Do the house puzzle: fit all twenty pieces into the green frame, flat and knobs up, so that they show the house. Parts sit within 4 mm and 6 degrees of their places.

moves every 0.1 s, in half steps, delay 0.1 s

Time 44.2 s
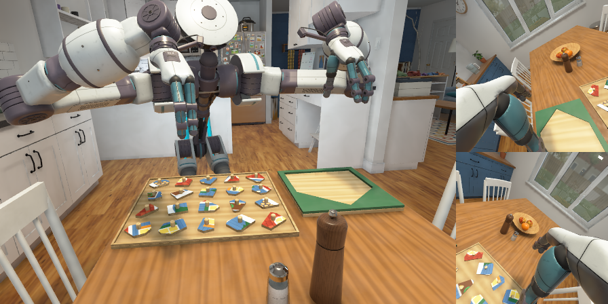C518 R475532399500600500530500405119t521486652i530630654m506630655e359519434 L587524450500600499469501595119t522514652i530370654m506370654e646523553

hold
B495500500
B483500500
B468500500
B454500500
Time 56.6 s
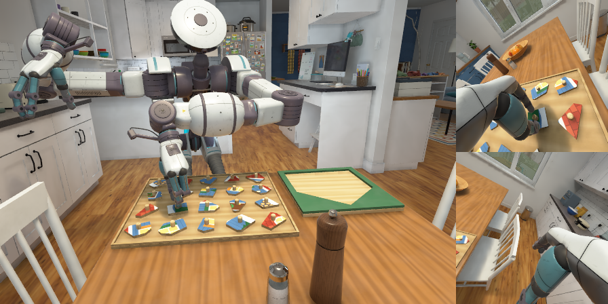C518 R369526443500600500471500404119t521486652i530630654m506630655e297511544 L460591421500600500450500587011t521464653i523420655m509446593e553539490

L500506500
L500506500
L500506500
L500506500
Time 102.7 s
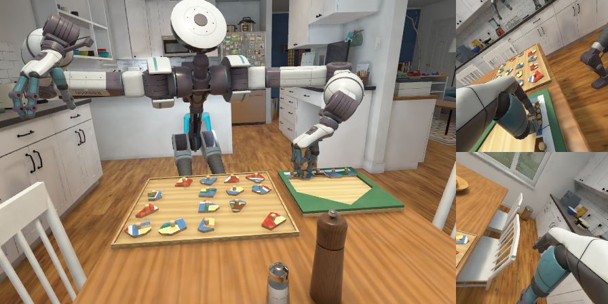C518 R369526443500600500471500404119t521486652i530630654m506630655e297510544 L567591470500600500596500528009t521464653i524424655m509444580e632516576

L490456500500494500500t501498500m500501507
L473458499500486500500m500500506
L441472499500468500500m500498504e501478506
L410488498500452498500m500500503e497468496
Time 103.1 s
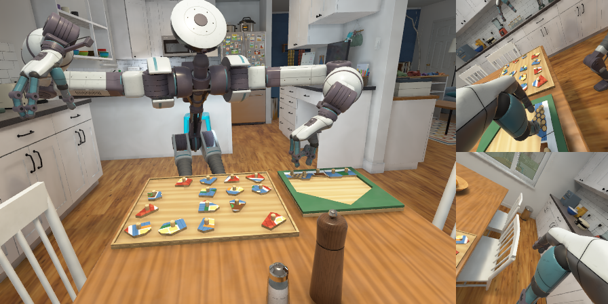C518 R369526443500600500471500404119t521486652i530630654m506630655e297510544 L565583470500600500595500533011t521465653i523420655m509446590e633514577

Re500500500 L402496500500448498500e494464487
L409496501498452500500e492464479
L417504503498456502500e491474475
L418500499498458500500
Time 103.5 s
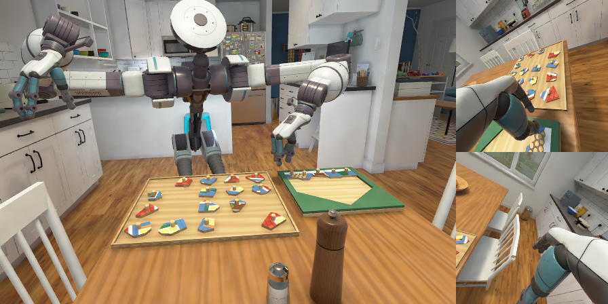C518 R369526443500600500471500404119t521486652i530630654m506630655e297511544 L546582470501600501578498563011t522464653i523420655m509446593e632507574

Re500500500 L419500501498458500500e488498455
L419500501498458500500e487516450
L419502501498456500500
L412500498498452498500
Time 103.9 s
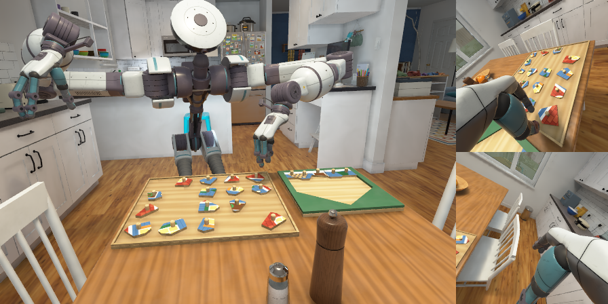C518 R369526443500600500471500404119t521486652i530630654m506630655e297511544 L529581470500600501555499583011t522464653i523420655m509446593e629506565

L404500499498450498500
L398500498498446498500e440504373
L396500499498444498500e417500357
L394500497497444496500e396500346
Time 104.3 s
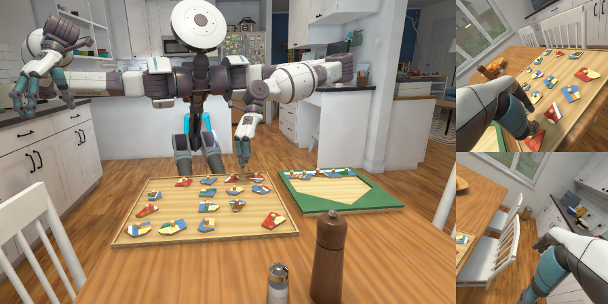C518 R369526443500600500471500404119t521486652i530630654m506630655e297511543 L510581470499600501522499598011t522464653i523420655m509446593e620507544

L396504499497446496500e383504351
L398516500499446496500e370514357
L414522499500456498500e377520386
L437530499500468498500
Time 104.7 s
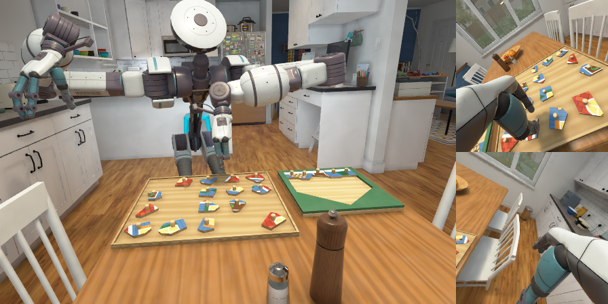C518 R369526443500600500471500404119t521486652i530630654m506630655e297511544 L489582470499600500482500598011t522464653i523420655m509446593e597509514

L464526501500482498500
L486516501500492498500
L496506501
hold
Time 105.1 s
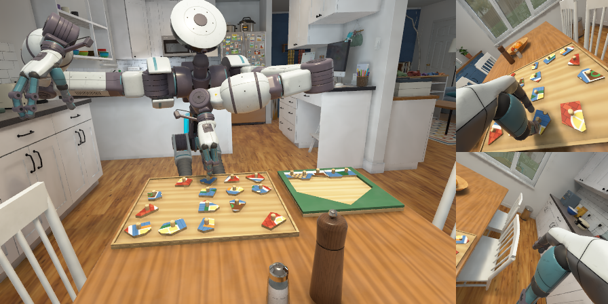C518 R369526443500600500471500404119t521486652i530630654m506630655e297511544 L480587470500600500466500594011t522464653i523420655m509446593e584513503

hold
hold
hold
L500502500
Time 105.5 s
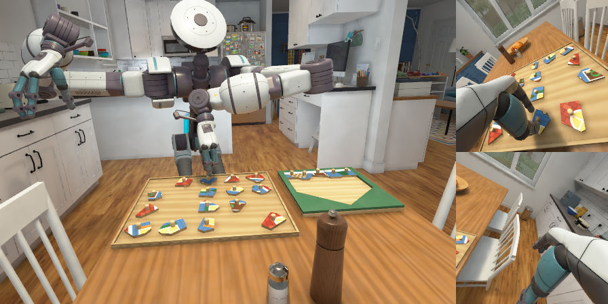C518 R369526443500600500471500404119t521486652i530630654m506630655e297511544 L479588470500600500466500594011t522464653i523420655m509446593e584513503

L500508500
L500514498t499498500i500504500
L500520498t500495500i501507500
L500522500
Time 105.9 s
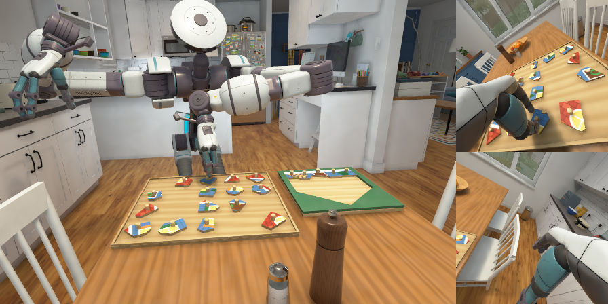C518 R369526443500600500471500404119t521486652i530630654m506630655e297511544 L479589469500600500466500594009t521463653i523422655m509446593e584514503

L500520500t500495500i501507500
L500514500t500495500i501507500e493502497
L500510500i501507500
L500506500t500499499i500504498
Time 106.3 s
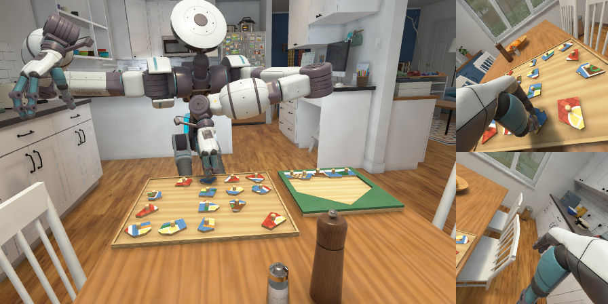C518 R369526443500600500471500404119t521486652i530630654m506630655e297511544 L479593469500600500466500594000t521458654i524429656m509446593e583517502

Lt501495498i501506497m500500498
Lt501491497i502509496m500501496
Lt501489497i502509497
L500500500m500500496
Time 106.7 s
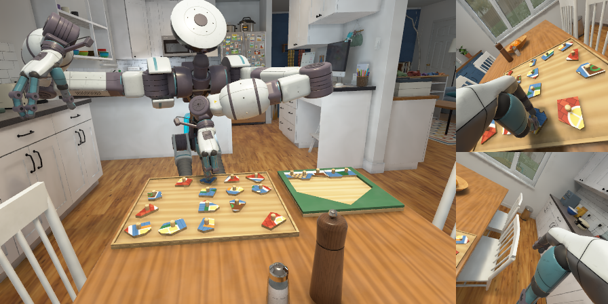C518 R369526443500600500471500404119t521486652i530630654m506630655e297511544 L479594469500600500466500594000t522458653i525430655m509446590e583517502

L500482500i501509497m500500496
L502462500m500500496
L508446499500506500500t502491498m500500496e517462513
L518448497500518500500e536458528
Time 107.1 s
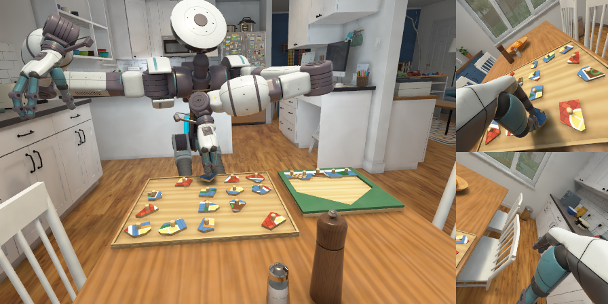C518 R369526443500600500471500404119t521486652i530630654m506630655e297511544 L479588469500600500467500594000t521458653i525430655m509447585e584515503

L544464494500544500500m500500496e582468568
L568486492502566502500e620482608
L581496489500576502500e630488631
L580500491501576504500m500499498e614492632
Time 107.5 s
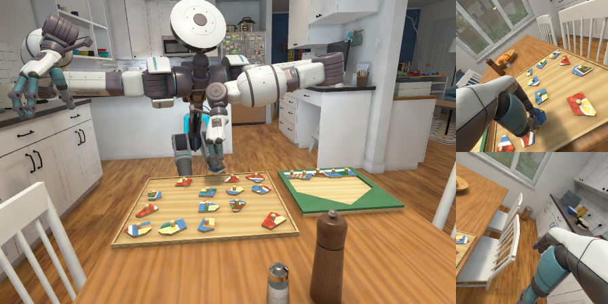C518 R369526443501600500471500404119t521486652i530630654m506630655e297510544 L489582468501600500501500600000t521458653i525430655m509446581e598508515

L573500491501572504500e589490620
L563498488501564504500e560474595
L557500491501556504500m500498499e542470576
Re502498498 L555500492503552504500
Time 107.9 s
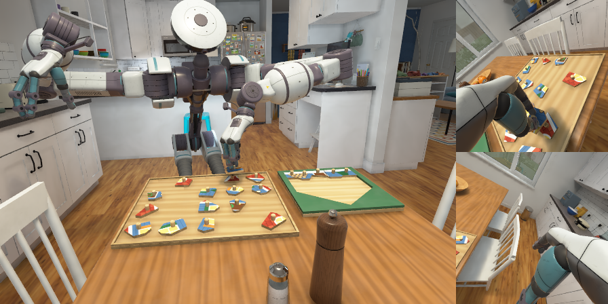C518 R369526443501600500471500404119t521486652i530630654m506630655e297511544 L504582466501600500549500587000t521458653i525430655m509445579e617504538

L553500490502550502500
L551504491502550502500
L549498491500548502500
L547500491500548502500e517538523
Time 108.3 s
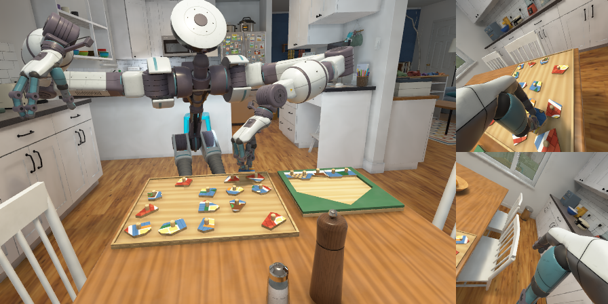C518 R369526443501600500471500404119t521486652i530630654m506630655e297511544 L515582464501600500577499564000t521458653i525430655m509444579e622501548

L551500491500550502500e515574517
L557502491502556502500e510590508
L561504491504560501500e502572498
L565502488502566502500e490540479
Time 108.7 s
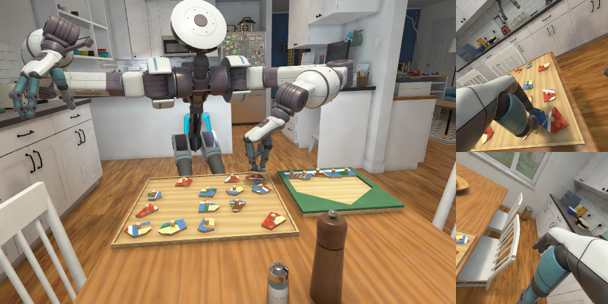C518 R369526443500600500471500404119t521486652i530630654m506630655e297511544 L526582462500600499595500531000t521458653i525430655m509444579e625514552

L573502489502576500500e484524466
L583502487502582500500e477516453
L587500486504586497500e471508444
L583504487504584497500e469504443
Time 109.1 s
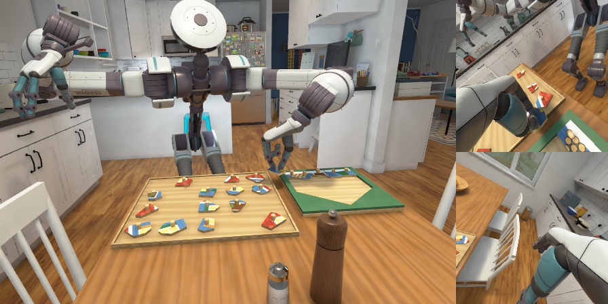C518 R369526443500600500471500404119t521486652i530630654m506630655e297511544 L542582460499600498597501476000t521457653i525430655m509444579e622520548

L569510487504570497500e470502449
L553522490504552497500e476492460
L532532496503534495500e482494471
L518536499503518495500e489504482
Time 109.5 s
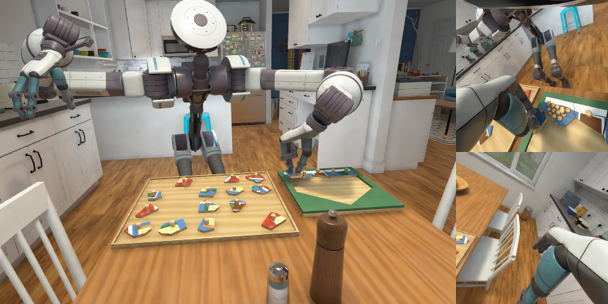C518 R369526443500600500471500404119t521486652i530630654m506630655e297511544 L556585458498600499577501436000t521458653i525430655m509444579e617521539

L508526499501508496500
L502514500
hold
hold
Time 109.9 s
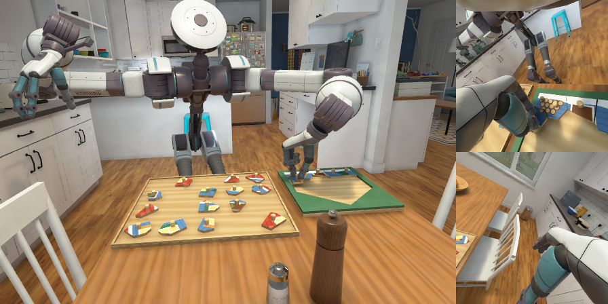C518 R369526443500600500471500404119t521486652i530630654m506630655e297511544 L557590458500600500573500431000t521458653i525430655m509444579e616522536

hold
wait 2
L500502502500498500500
L499502506500496500500
hold
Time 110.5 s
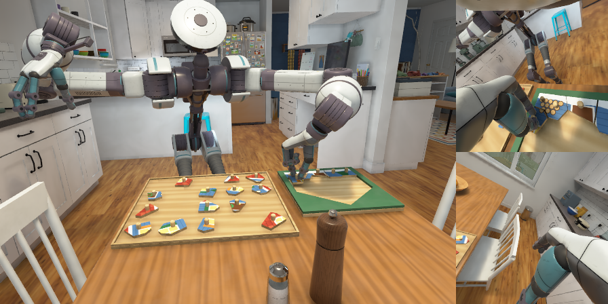C518 R369526443500600500471500404119t521486652i530630654m506630655e297511544 L557590458500600500573500432000t521458653i525430655m509444579e616522536

L500502502
L500504500
L500508500
L500508500
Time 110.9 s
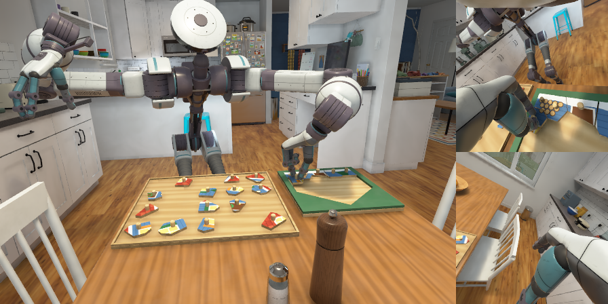C518 R369526443500600500471500404119t521486652i530630654m506630655e297511544 L557590458500600500574500433000t521458653i525430655m509444579e616522537

L500508500t503491497
L500506500
L500506502
L499504504
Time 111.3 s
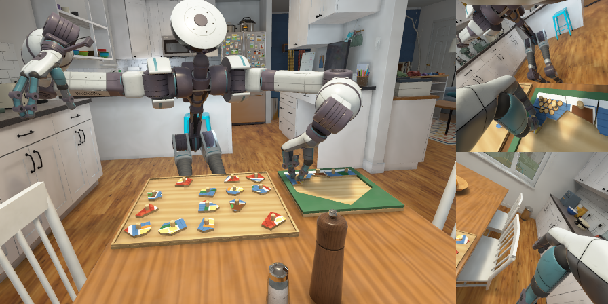C518 R369526443500600500471500404119t521486652i530630654m506630655e297511544 L557592458500600500574500433000t522458653i525430655m509444579e616523537

L497502507
hold
hold
hold
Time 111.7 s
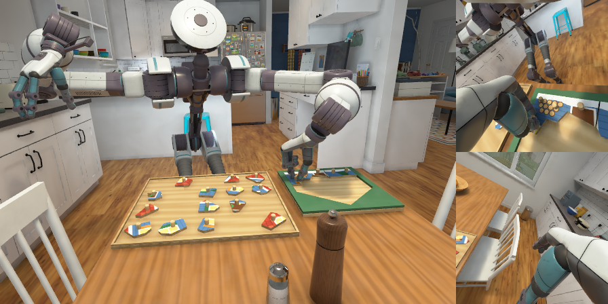C518 R369526443500600500471500404119t521486652i530630654m506630655e297511544 L557592459500600500574500433000t522458653i525430655m509444579e617524537

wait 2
Lt501495499i500504499
L500500502t500501500i500501500
Li500499500
L500498500
Lt501500500i500499500
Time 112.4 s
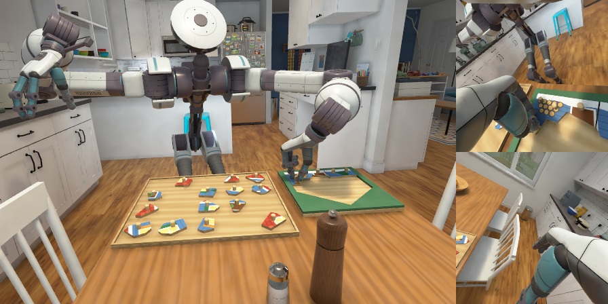C518 R369526443500600500471500404119t521486652i530630654m506630655e297511544 L557592460500600500574500433003t522460653i524430655m509444579e617524538

Lt500501500i500499500
L500498500t500505500i499495500m500500501
L500492500t500507500i499490499m500499504
L500478500t500505500i499492500m500502508
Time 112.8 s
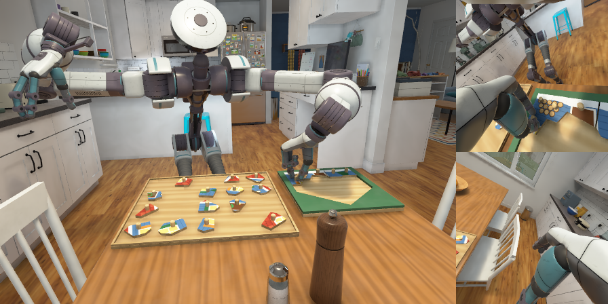C518 R369526443500600500471500404119t521486652i530630654m506630655e297511544 L557592459500600500574500433005t522461653i524428655m509444579e617523538

L498464498500498500500t500502500m500502510e500480498
L489454494500496500500t500499500e497476494
L475456488500492500500m500500503e494480489
L446472469500482500500m500500503e483490473
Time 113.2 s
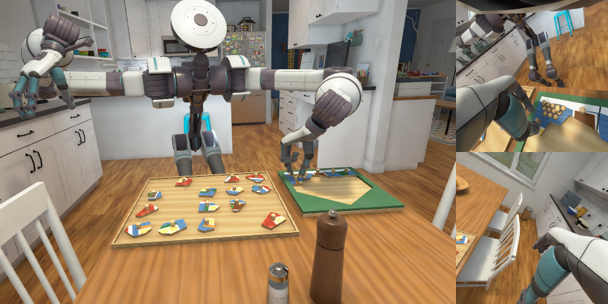C518 R369526443500600500471500404119t521486652i530630654m506630655e297511544 L556585459500600500575500434013t522466653i523419655m509446589e617520538

L414490453500470500500e472498456
L391498439500462500500e464500450
L380500435500458500500m500500502e460502446
L376500433498456500500e455500443
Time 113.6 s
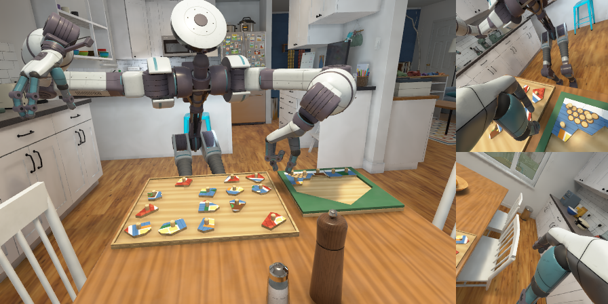C518 R369526443500600500471500404119t521486652i530630654m506630655e297511544 L540582450500600501586500449012t522465653i523420655m509446592e611519529

L376500433498456500500e454498448
L377500431496456501500e449496444
L376500431496456501500e445492445
L376502431496456501500e444490447
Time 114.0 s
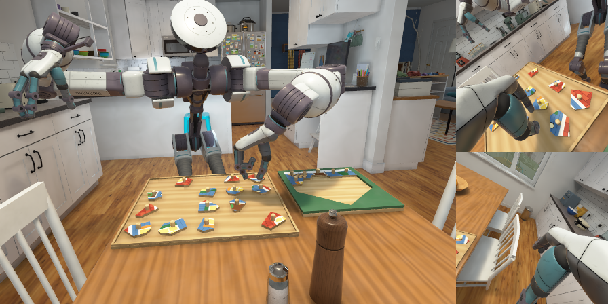C518 R369526443500600500471500404119t521486652i530630654m506630655e297511544 L514581436501600501598499479012t522465653i523420655m509446593e600518517

L376500431496456503500e437484446
L376502433496456503500e431482446
L376500431496456501500e423474445
L376502431496456501500e415470445
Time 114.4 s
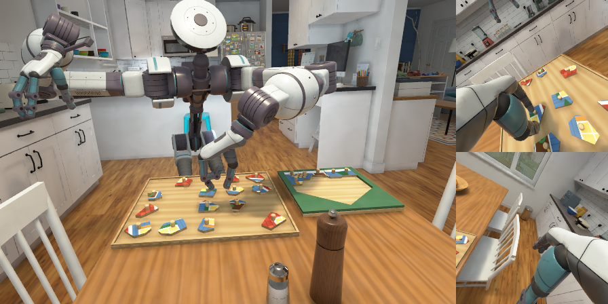C518 R369526443500600500471500404119t521486652i530630654m506630655e297511544 L488581422501600502599499510012t522465653i523420655m509446593e586514504

L376500431494456501500e409468448
L377500431494456501500e399462449
L382500434496458501500e392458455
L393508440496462499500e393464463
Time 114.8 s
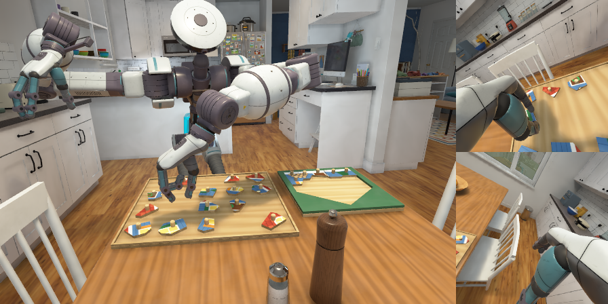C518 R369526443500600500471500404119t521486652i530630654m506630655e297511544 L462582408500600502591499541012t522465653i523420655m509446593e566508493

L409516450496466499500e401472469
L432526464494476501500
L457528475494484501500
L479524486
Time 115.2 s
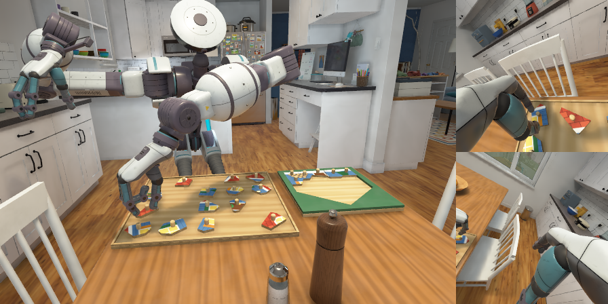C518 R369526443500600500471500404119t521486652i530630654m506630655e297510544 L442584397500600502579499561012t522465653i523420655m509446593e545503486

L493512493498496500500
L500506498
hold
hold
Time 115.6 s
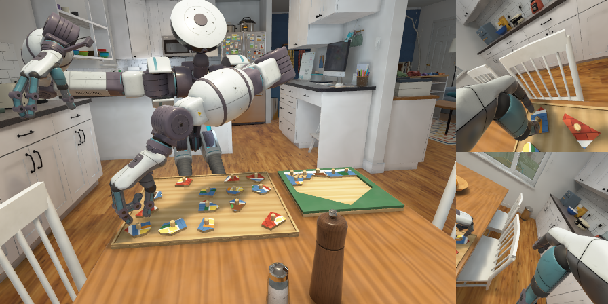C518 R369526443500600500471500404119t521486652i530630654m506630655e297510544 L439588395500600501577500564012t522465653i523420655m509446593e542504485

hold
hold
L500508500
L500514500t500499500i500503500
L498520502t500496500i501506500
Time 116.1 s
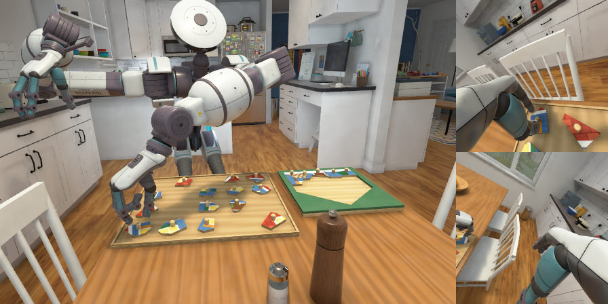C518 R369526443500600500471500404119t521486652i530630654m506630655e297510544 L439588395500600500577500564012t522465653i523420655m509446593e542505485

L498520500i501506500
L500518500t500496500i501506500e496502499
L500514500t499496500i500506500e496500499
L500508500t499496500i500506500
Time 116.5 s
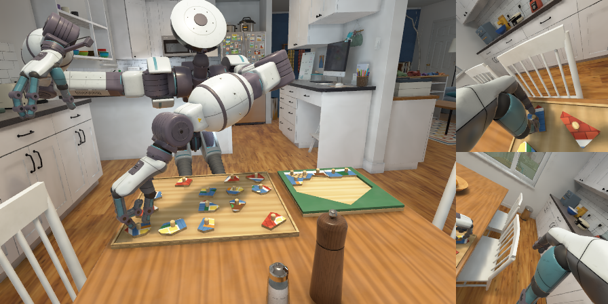C518 R369526443500600500471500404119t521486652i530630654m506630655e297511544 L439592396500600500577500564005t522461653i524426655m509446593e541506485

L500506500t500496500i501506500
Lt500499500i500503499
Lt501495498i501506497m500500498
Lt501491497i502509496m500501496
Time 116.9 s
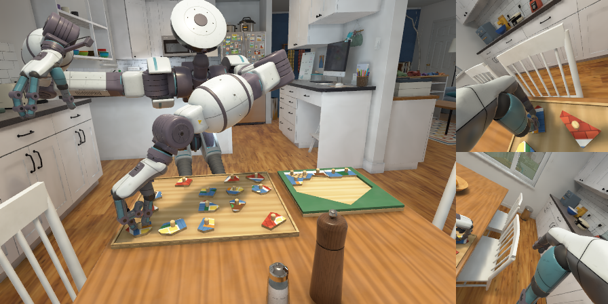C518 R369526443500600500471500404119t521486652i530630654m506630655e297511544 L439593396500600500577500564001t521459654i524430656m509446593e541507485

L500500500
L500482502i501509497m500500496
L500460502m500500496
L511446504500496500500m500500496
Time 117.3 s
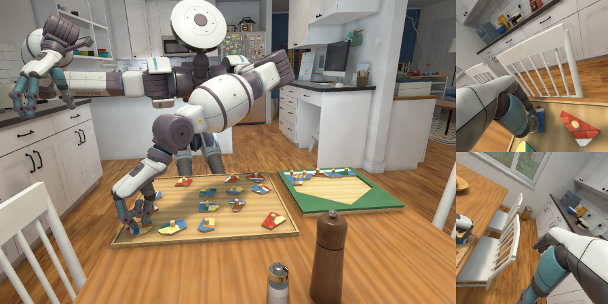C518 R369526443500600500471500404119t521486652i530630654m506630655e297511544 L439592396500600500577500564000t521458653i525431655m509446589e541506485

L526446509500492500500t501491498m500500496e525446514
L561464523500482500500
L592484538500472500500m500500496
L621496549502464500500e598444547
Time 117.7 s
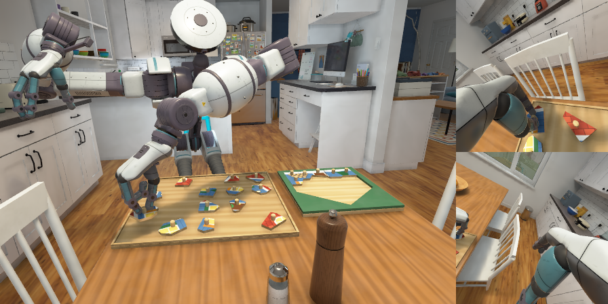C518 R369526443501600500471500404119t521486652i530630654m506630655e297511544 L445582398500600500572500569000t521458653i524431655m509446584e547495488

L630498555502460500500m500500497e616472554
L634502557502458500500m500499497e614482558
L634500555500458500500e603478562
L634502555502458498500e594474566
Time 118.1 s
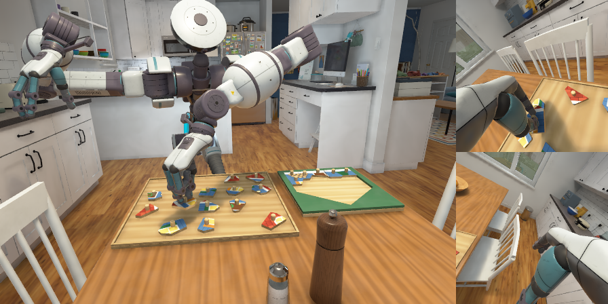C518 R369526443501600500471500404119t521486652i530630654m506630655e297510544 L472582409499600500550501586000t521458653i524431655m509446580e569486499

L632498553502458498500e588480567
L632500555502458498500e586486572
L634502557502458498500e583492574
L634500555502458498500e579496577
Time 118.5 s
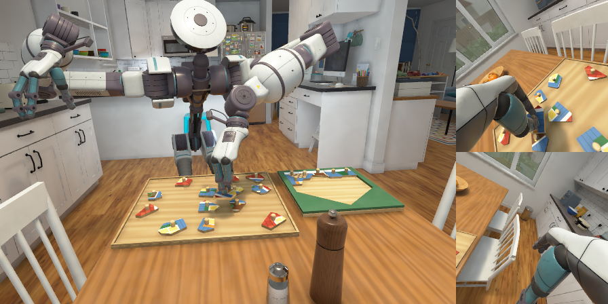C518 R369526443501600500471500404119t521486652i530630654m506630655e297511544 L499582420499600499522501598000t521458653i524431655m509445579e589483513

L634502555502460498500e586526582
L634500553502460498500e585534586
L634502553502458500500e573524586
L627500552502460498500e558510581
